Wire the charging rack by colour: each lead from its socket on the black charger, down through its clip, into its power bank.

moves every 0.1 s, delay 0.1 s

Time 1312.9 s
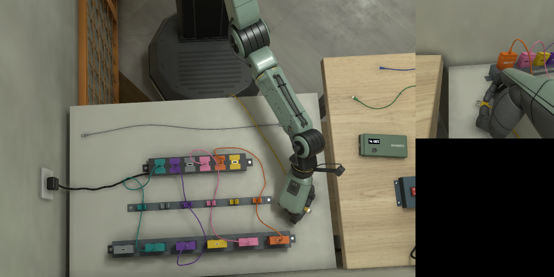C578 R575857267535591476443500418001t523540628i524569630m508552578r486550570e530803384

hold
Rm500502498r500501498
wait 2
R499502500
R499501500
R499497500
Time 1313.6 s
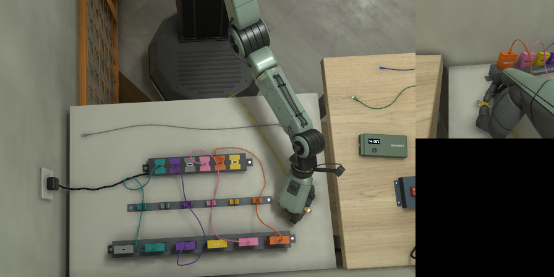C578 R575857267535591476443500418002t523540628i524569630m508555575r486551567e530803384

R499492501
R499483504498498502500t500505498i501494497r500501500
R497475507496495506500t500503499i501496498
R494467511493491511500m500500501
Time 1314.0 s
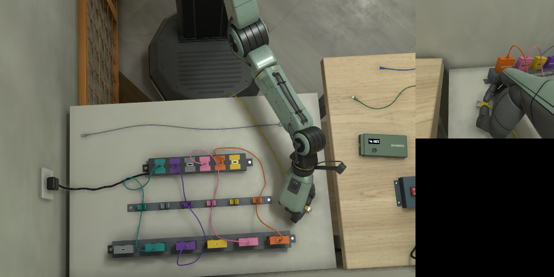C578 R574850269532591474446495416002t522540628i524569630m508555575r486552567e529805387

R490462515491488515500t501505499i501495498
R485460515491485517500t501506498i501494498
R481459512491482516500t501507497i501494497
R476460509492481514500t501508496i501493496
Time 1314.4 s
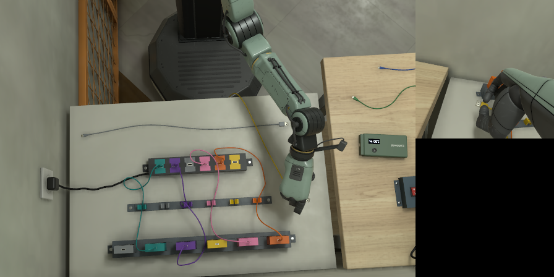C578 R567833274516593467470472409002t522540629i525568631m508555576r486552567e524810396

R474464508493480513500t501509496i501492496
R475468510492479513500
R476471513491479513500
R476474517491479513500
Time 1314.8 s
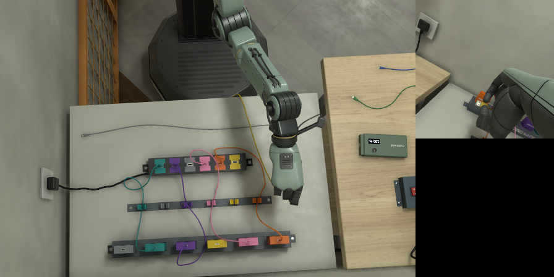C578 R554816280508590458511457410002t522540629i524568631m508555576r486552567e516814403

R476477522490480515500
R475480526489481516500
R474481529489481516500
R473482530489482516500
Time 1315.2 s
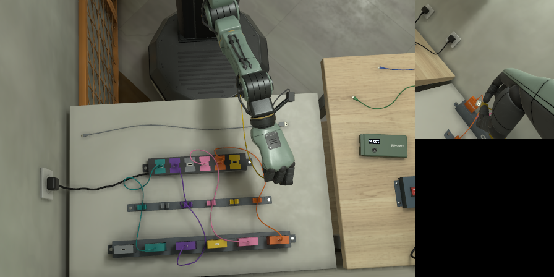C578 R543807291501583444547450427002t522540629i524568631m508555576r486552567e509818413

R471486528489483516500
R471490526490484516500
R472496524490484515500
R474504521490485515500
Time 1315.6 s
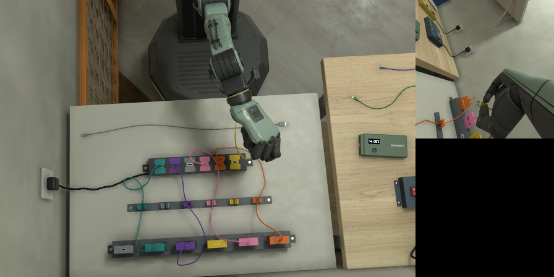C578 R530803302498572431574454450002t522540629i524568631m508555576r486552567e504820425

R475510519490485515500
R480516516490486515500
R486523511489487515500
R489528508489487515500t501508496i501494497m500500499
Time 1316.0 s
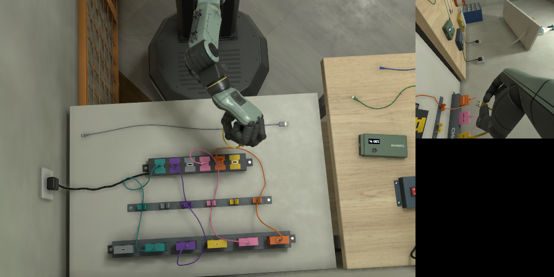C578 R523808308498560420589465472002t522540629i524568631m508555576r486552567e503821435

R493531503489488514500t501505497i501496498
R497534498489488514500t500505498i501495498
R499536494489488514500m500499501
R501538490489489513500
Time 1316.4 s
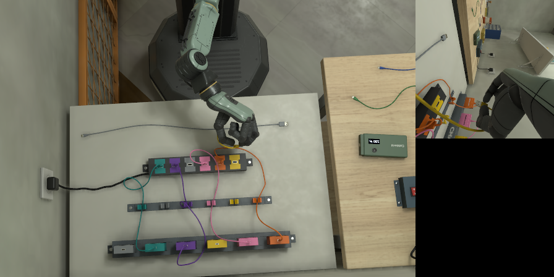C578 R521824307504543410599485497002t522540629i525568631m508554576r486552567e504821439

R502538487490491511500r500499501
R502533488493494507500
R501525491497497504500t501506498i501494497
R501517494t501507497i501493497
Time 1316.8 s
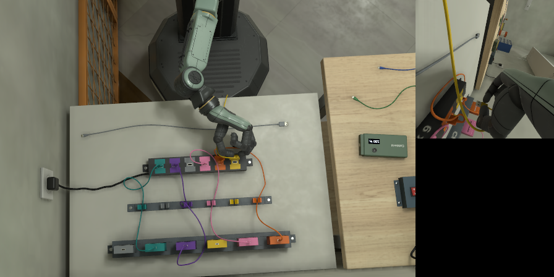C578 R522837302507536407600494505002t522540629i525568631m508554576r486551568e503821436

R501510497t501508497i501492496r500501499
R500505499t501505498i501495498m500501499
hold
Rt501506498m500500501r500500501
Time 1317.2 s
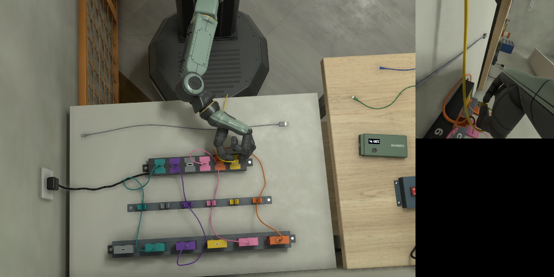C578 R522839301507536407600494505002t522540629i525568631m508554576r486552567e503821435

hold
hold
hold
hold
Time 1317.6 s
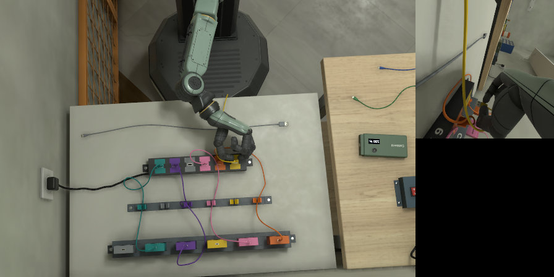C578 R522839301507536407600495505002t523540630i525568632m508554577r486552568e503821435

hold
hold
hold
hold
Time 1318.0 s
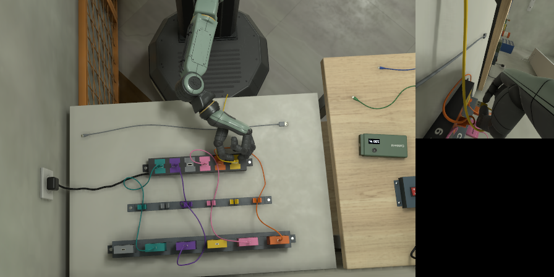C578 R522839301507536407600495505002t523540630i525568632m508554577r486552568e503821435

hold
hold
R500501500
R500503500499501500500
R500506500498502499500
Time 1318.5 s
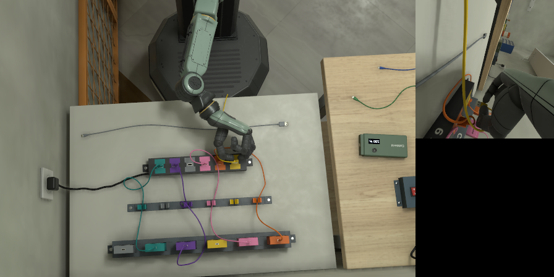C578 R522839301507536407600495505002t523540630i525568632m508554577r486552568e503821436

R501508500497503499500
R501508500498503500500
R500507500
R500504500
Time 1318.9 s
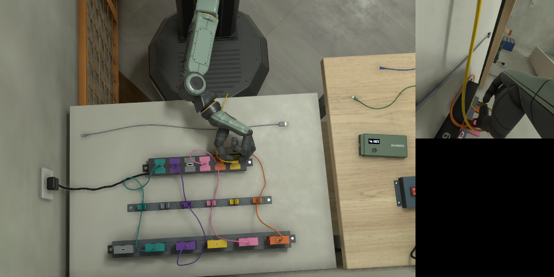C578 R522843301503533406600494501002t522540630i525568632m508554577r486552568e504821438

R500502500
hold
hold
hold
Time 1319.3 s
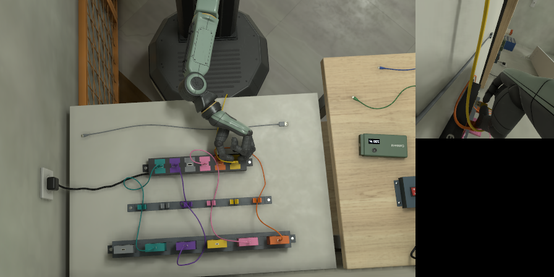C578 R522843301503533406600494501002t522540630i525568632m508554577r486552568e504821438

hold
hold
R500501500500500499500
hold
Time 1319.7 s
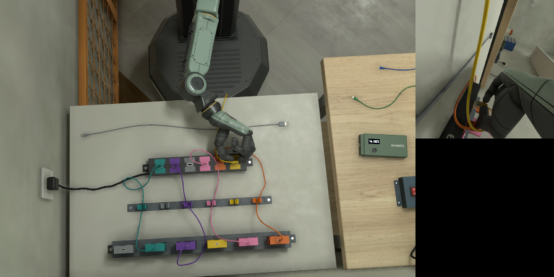C578 R522843301503533406600494501002t522540630i525568632m508554577r486552568e503821438

R500502500500501499500
R501502500501501499500
R501502500
R500502499
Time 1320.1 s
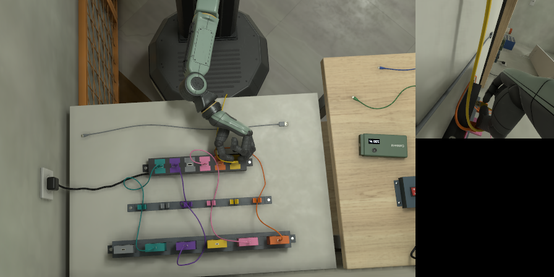C578 R522844301503534406600493500002t522540630i525568632m508554577r486552568e504821438

hold
R500502500t501507497i501493497m500500499
R500502500t501508496i501493496r500500499
Rt501509496i501492496
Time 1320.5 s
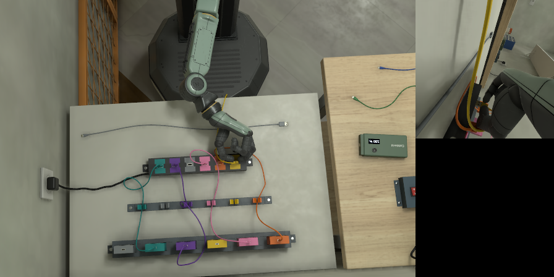C578 R522844301503534406600492500002t521540630i524568632m508554576r486552568e504821438

Rt502510495i502491495
Rt502511495i502490495
Ri502489494
Rt502510495i501490495
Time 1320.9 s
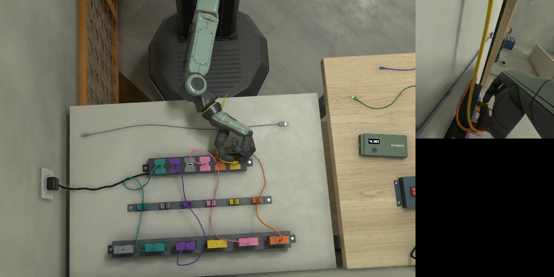C578 R522845301503534406600492500001t521540630i525568632m508554576r486552567e504821438

Rt502511495i502489494
R500499500t502510495i502490495
Rm500500499
R500500500t502508496i501493496
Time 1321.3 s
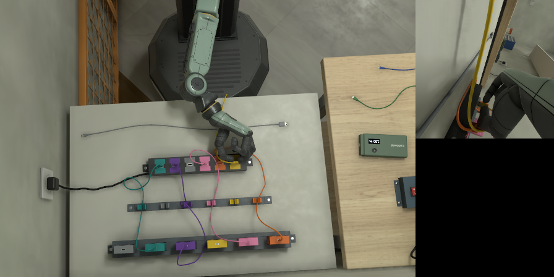C578 R522844301503534406600493500001t521540630i524568632m508554576r486552567e504821438

Rt502506497i501494497
R500501501m500500501
Rr500500501
R500501500
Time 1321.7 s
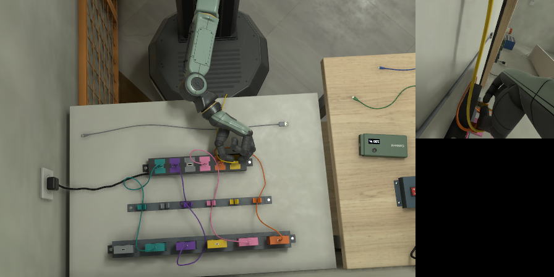C578 R522845302503534406600493500002t521540630i524568632m508554576r486552567e504821438

hold
R500501500t502507497
R500501500t502508497i502493496
Rt502509496i502492495r500500499
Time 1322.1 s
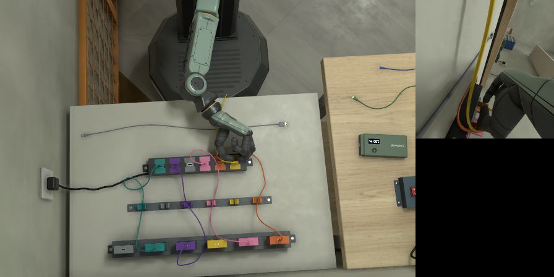C578 R522845302503534406600493500002t521540630i524568632m508554576r486552568e504821438

Rt502510496i502491495
Rt502511495i501490494m500500499
R500502500i501489494
hold
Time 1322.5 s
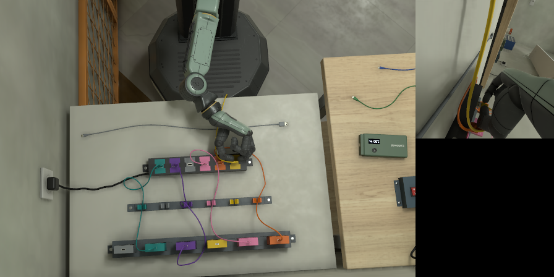C578 R522845302503534406600493500001t521540630i525568632m508554576r486552567e504821438

R500501501502500500500
R500501501503500500500
hold
R500502500501500500500
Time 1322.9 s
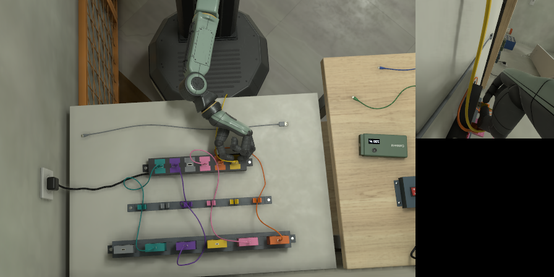C578 R522845302503536407600493500001t521540630i524568632m508554576r486552567e504821438

hold
hold
R499502501501500497500
R499502501501500495500
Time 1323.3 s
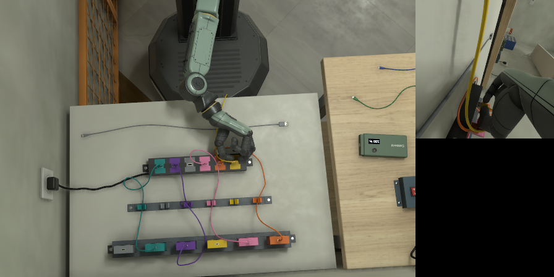C578 R522845302503537407600491500001t520540630i524568632m508554576r486552567e504821438

R499501500500500495500
R499501500500500497500
R501502500500500504500
R502502500500500510500
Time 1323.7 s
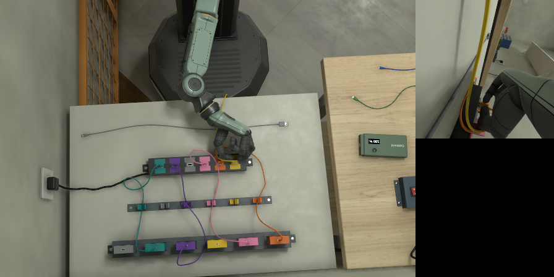C578 R522845302505537407599488500001t520540630i524568632m508554576r486552567e504821438

R502502500500500509500
R501502500500500505500
R500502500500500499500
R499501500500500494500
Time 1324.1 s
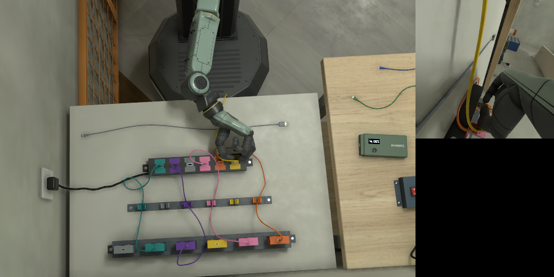C578 R523846302501537407600497500001t520540630i524568632m508554576r486552567e504821438

R499501500500500495500
hold
hold
R499502500501500497500
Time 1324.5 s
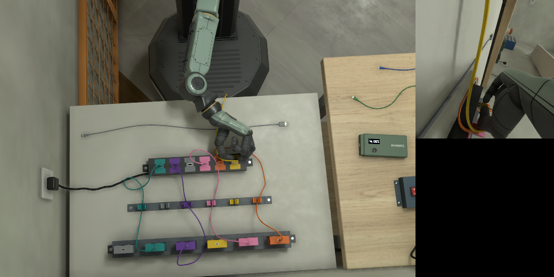C578 R522846302503537407600493500001t520540630i524568632m508554576r486552567e504821438

R498502500501500495500
R499502500501500495500
hold
R501503500500500504500
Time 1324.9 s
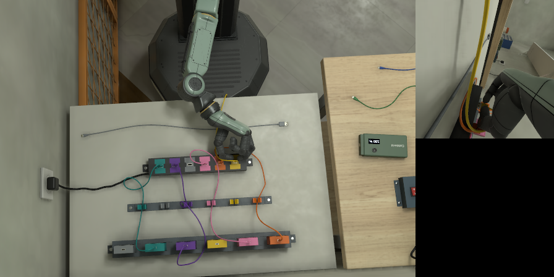C578 R522846302505537407599487500001t520540630i524568632m508554576r486552567e504821437

R502503501500500510500
R502503501500500509500
R501501500500500505500
R499500500500500499500
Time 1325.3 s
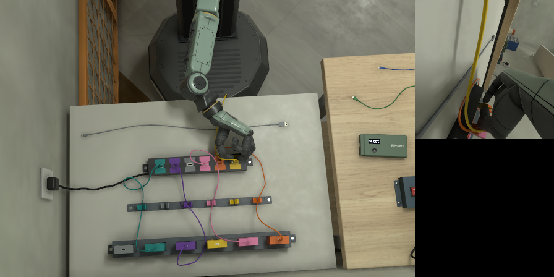C578 R522846302501537407600498500001t520540630i524568632m508554576r486552567e504821438

R499500499500500494500i502490494
R499500499500500495500t502510495i502491495
Ri502490495
Ri502491495
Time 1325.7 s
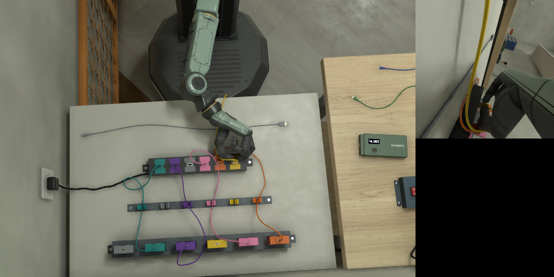C578 R522846302503537407600493500001t521540630i524568632m508554576r486552567e504821438

Rt502509496i501492496
Rt502507497i501494497
Rm500500501
Rr500500501
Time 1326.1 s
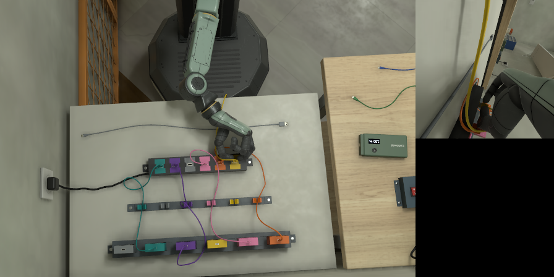C578 R522846302503537407600493500001t521540630i524568632m508554576r486552567e504821438

R500501500501500498500
R499501500501500496500
R499501500501500495500i501493496
R499501500501500496500t502508496i501492496
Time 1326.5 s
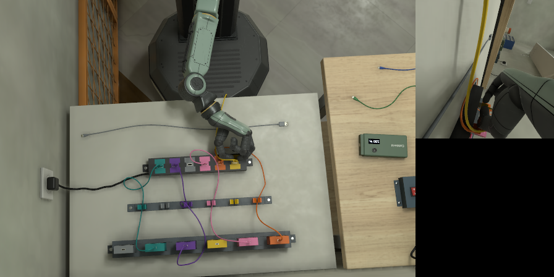C578 R522846302504538408599489500001t521540630i525568632m508554576r486552568e504821438

R500502500500500502500t502509496i501491495r500500499
R502502500499500509500t503510495i502490494m500500499
R502502500499500510500t502511495i502489494
R501502500500500506500
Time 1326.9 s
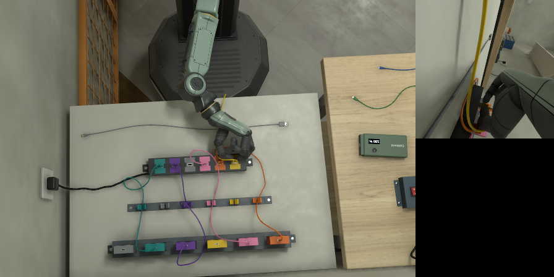C578 R522846302502538407600495500001t521540630i524568632m508554576r486552568e504821438

R500502500500500500500
R499502499500500495500t503512494
R499501499501500495500
R499501500
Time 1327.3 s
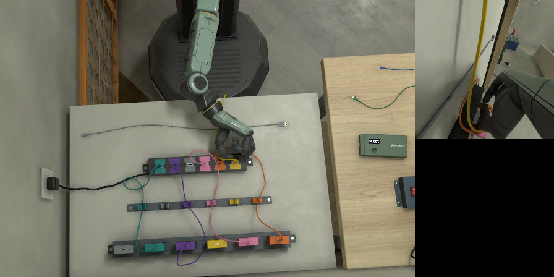C578 R522846302502538407600494500001t520540630i524568632m508554576r486552567e504821438

hold
hold
Rt503511495
Rt502507496i501495496m500499504r500498504
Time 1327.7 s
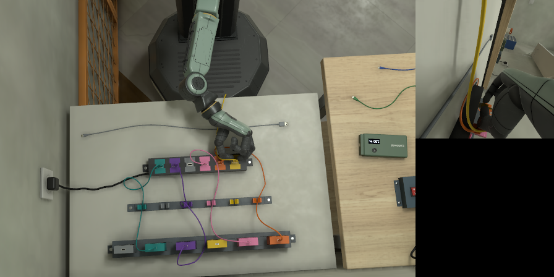C578 R522846302502538408600493500001t521540630i524568632m508554576r486552567e504821438

Rt502500498i500504498m500500508r500497508
Rt501496499i499509498m500499512r500499509
Rt502495500i499509499m500499509r500499507
Rt501495500m499500506r500499505
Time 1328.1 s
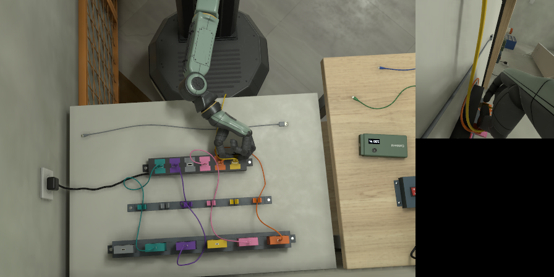C578 R522847302502539408600493500007t522538629i524575630m508552587r486550577e504821438

Rt502496500i500502500
Rt501497500
Rm500500501
R500499499t500499500
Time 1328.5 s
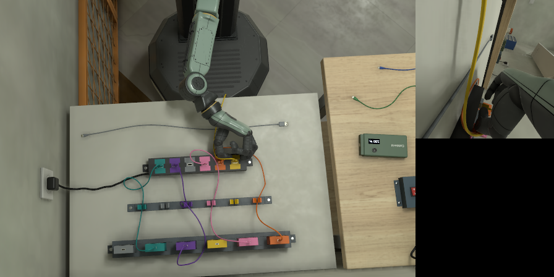C578 R522847302502539408600493500011t523535628i524577630m508553589r486548579e504821438

hold
Rt500500501
R500499499501500500500t500501500
R500497498505500500500
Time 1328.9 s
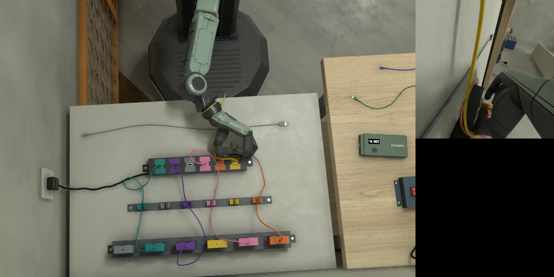C578 R522846302502539408600493500011t523534629i524577630m508552590r486548579e503821438

R500495496511499500500
R499493494518498501500t499501500
R499492494523498501500
R499493495525497500500
